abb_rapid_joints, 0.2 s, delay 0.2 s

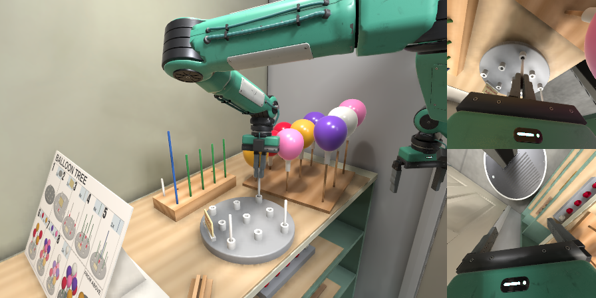R joints -36 -5 -28 136 -21 -104 46, 203 -99 121, 0 0 -100, 50 87 0, 110. L joints 82 39 -117 101 -99 75 17, 495 242 144, -17 20 -96, -75 -66 0, 6. Torso joints 888. Base. Camera -136 722 569, 80 -45 -39, -51 -86 -5
T_ROB_R: MoveAbsJ [-35.7,-5.2,-28.2,136.3,-20.8,-104.4,45.6], vmax, fine, tool0;
T_ROB_R: g_MoveTo 110.0;
T_ROB_L: MoveAbsJ [82.0,38.8,-116.8,101.1,-99.1,74.9,17.1], vmax, fine, tool0;
T_ROB_L: g_MoveTo 5.6;
Set_torso [887.7];
Set_base [0.0,0.0,0.0];

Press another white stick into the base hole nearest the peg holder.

T_ROB_L: MoveAbsJ [81.0,38.4,-117.1,100.3,-99.8,74.3,17.2], vmax, fine, tool0;
T_ROB_L: g_MoveTo 0.0;
